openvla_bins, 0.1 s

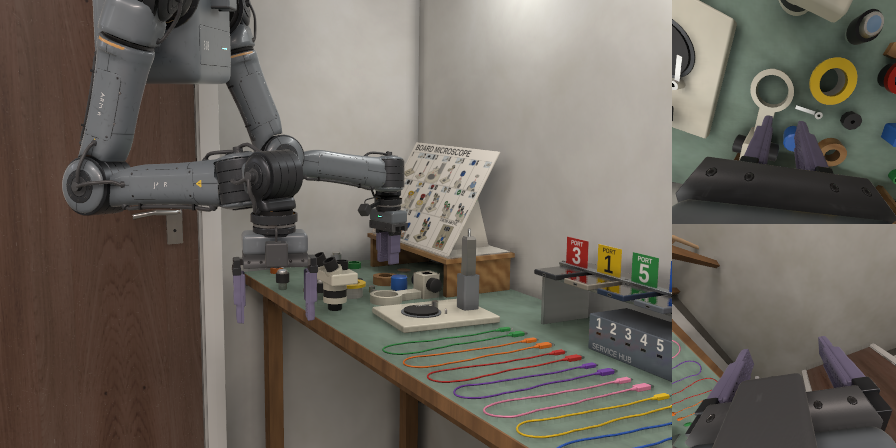R -91 133 1269, 0 99 16, -99 3 -15, 94. L 131 85 2121, 1 99 16, -57 -13 81, 33. Base. Camera 528, 0 -99 -16

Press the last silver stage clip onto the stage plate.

128 128 128 128 128 128 255 127 128 131 128 113 126 89 128 128 128
